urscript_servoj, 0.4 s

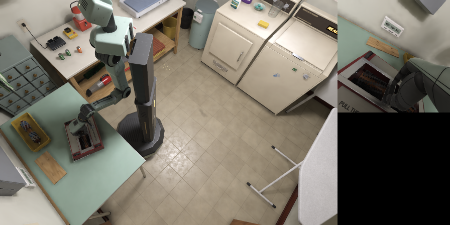R joints -63 -9 131 -18 -89 26, 300 339 80, 0 1 -100, 84 54 0, 15, tips 19 34 149, 20 82 150, 8 54 76, -13 51 67. Torso joints 734. Base. Camera -313 718 1359, 0 -45 -89, -99 -13 6
servoj([-1.1071, -0.1554, 2.2828, -0.3103, -1.5483, 0.4535])
rq_move(222)
set_thumb([0.019, 0.034, 0.149])
set_index([0.020, 0.082, 0.150])
set_middle([0.008, 0.054, 0.076])
set_ring([-0.013, 0.051, 0.067])
set_torso([0.734])
set_base([0.000, 0.000, 0.0000])

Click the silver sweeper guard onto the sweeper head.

servoj([-1.1067, -0.1597, 2.2730, -0.3099, -1.5348, 0.4574])
rq_move(255)
set_thumb([0.022, 0.047, 0.146])
set_index([0.022, 0.068, 0.147])
set_ring([-0.013, 0.051, 0.068])
set_base([0.000, 0.000, -0.0006])
